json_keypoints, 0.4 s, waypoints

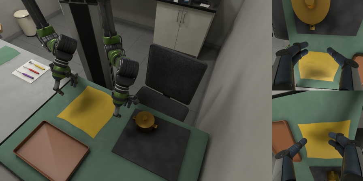R 447 82 138, 9 -4 -99, -93 36 -10, 58, tips 0 -38 145, 12 37 147, -12 37 147. L 519 393 114, -2 2 -100, 94 -34 -2, 50, tips 0 34 145, 12 -33 146, -12 -33 146. Base. Camera 914 519 779, -62 -10 -78, -15 99 0
{"right": {"points": [436.1, 87.2, 257.3, 483.3, 68.4, 141.8, 411.5, 96.5, 134.0], "thumb": [0.0, -37.8, 145.1], "index": [11.5, 36.9, 146.6], "middle": [-11.5, 36.9, 146.6]}, "left": {"points": [520.7, 391.5, 234.3, 551.6, 381.5, 113.6, 485.7, 405.1, 115.1], "thumb": [0.0, 34.2, 145.4], "index": [11.5, -33.0, 146.4], "middle": [-11.5, -33.0, 146.5]}, "base": [0.0, 0.0, 0.000]}

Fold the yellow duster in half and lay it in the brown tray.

{"right": {"points": [435.9, 87.2, 257.4, 483.4, 68.4, 142.0, 411.2, 96.7, 134.0], "thumb": [0.0, -38.0, 145.2], "index": [11.5, 37.2, 146.6], "middle": [-11.5, 37.2, 146.6]}, "left": {"points": [506.4, 287.0, 228.2, 542.4, 272.6, 108.1, 469.5, 300.6, 108.3], "thumb": [0.0, 38.2, 145.4], "index": [11.5, -37.0, 146.4], "middle": [-11.5, -37.0, 146.5]}}
